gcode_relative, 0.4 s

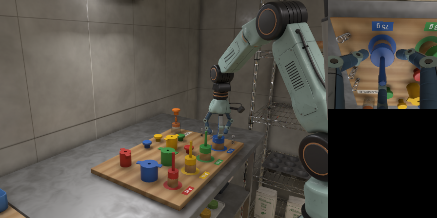R 395 -221 93, -1 0 -100, 41 91 0, 58, tips 0 -37 146, 32 19 146, -32 19 146. Base. Camera -92 721 477, 62 -74 -26, -76 -64 0

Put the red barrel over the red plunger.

G91 G1 X1.8 Y3.3 Z54.5 A0.0 B0.0 C0.0 S59.1
